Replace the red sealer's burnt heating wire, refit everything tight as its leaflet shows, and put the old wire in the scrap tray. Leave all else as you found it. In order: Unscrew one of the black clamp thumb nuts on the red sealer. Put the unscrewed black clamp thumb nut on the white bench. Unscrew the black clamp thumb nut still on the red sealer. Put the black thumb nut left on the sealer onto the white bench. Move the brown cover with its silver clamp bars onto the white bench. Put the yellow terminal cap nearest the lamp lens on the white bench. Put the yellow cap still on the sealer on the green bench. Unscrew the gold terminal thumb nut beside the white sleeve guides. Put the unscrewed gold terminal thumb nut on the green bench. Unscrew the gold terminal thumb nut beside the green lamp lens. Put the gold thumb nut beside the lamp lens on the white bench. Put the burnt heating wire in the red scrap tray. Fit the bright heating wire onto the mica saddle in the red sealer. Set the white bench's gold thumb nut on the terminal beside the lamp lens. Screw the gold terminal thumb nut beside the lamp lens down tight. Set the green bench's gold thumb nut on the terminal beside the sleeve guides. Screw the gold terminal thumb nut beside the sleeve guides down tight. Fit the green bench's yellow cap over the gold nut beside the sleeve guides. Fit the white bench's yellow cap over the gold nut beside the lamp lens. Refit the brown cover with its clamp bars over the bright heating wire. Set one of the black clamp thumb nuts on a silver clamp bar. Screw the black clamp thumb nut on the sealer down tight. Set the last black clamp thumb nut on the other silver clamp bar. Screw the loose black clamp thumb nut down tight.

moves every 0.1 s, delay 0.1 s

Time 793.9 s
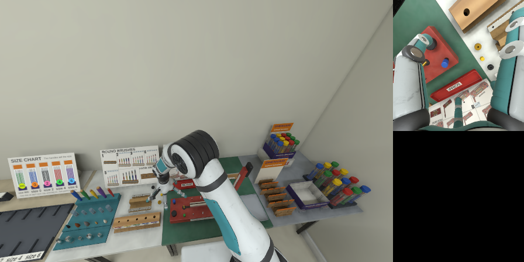C536 R460704356500600500488500599153t500417647i613463629m550568647r450569647l387463629e505563308

R523500496t500508500m494492500r506492500
R526501496t500506500m494492500r506492500
R528501496t500505500m494492500r506492500
R529501496t500505500m494491500r507491500
R530501495t500506500m493491500r507491500
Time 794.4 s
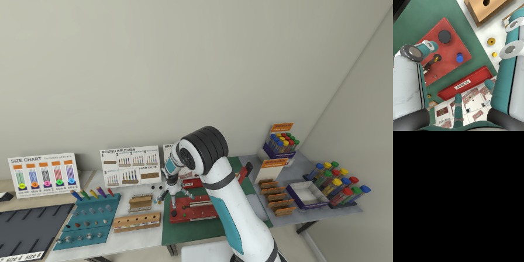C536 R472705354500600500488500599124t500429647i613463629m541556647r459556647l387463629e510559308

R530501495t500507500m493491500r507491500
R530501495t500508500m493491500r506491500
R530501496t500508500m493491500r506491500
R530501496t500508500m493490500r507491500
R530501496t500508500m493490497r507491498
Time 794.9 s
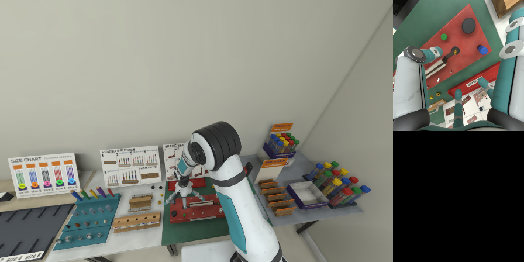C536 R488706352500600500488500599093t500440647i613463629m530542647r469542647l387463629e517556308

R529501495t500508500m493490493r507490494
R529501495t500509500m494491490r507490490
R529501495t500510499m494491489r506491489
R528501496t500511495m494492493r506492492
R526500497t500511491m494492496r506492495
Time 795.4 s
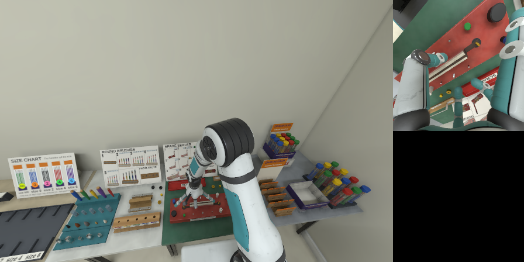C536 R503707351500600500488500599059t500455646i613463629m520527635r480527636l387463629e524553309

R522500497t500511488m494492498r506492498
R518501497t500510491m494492499r506492499
R514503497t500510495m494491500r506492500
R509504498t500508498m497496500r503496500
Rt500506500m497496500r503496500
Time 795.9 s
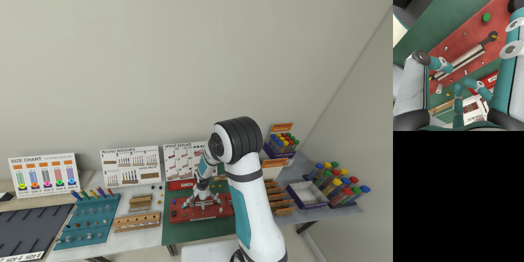C536 R512708349500600500488500599028t500472633i613463629m511515633r489516633l387463629e529553310

R502500499t500505500m498497500r503496500
Rt500505500
Rt500506500
Rt500505500
Rt500505500
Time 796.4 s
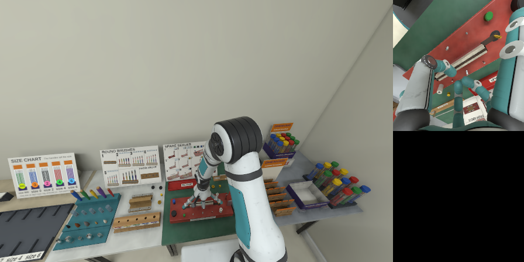C536 R513709349500600500488500599016t500481633i613463629m509512633r492511633l387463629e529553310

R501501499t500501499m499499499r501499499
R501505499t500501500m499500500r500500499
R501510500t500502500
R501514500r500501500
R502516499
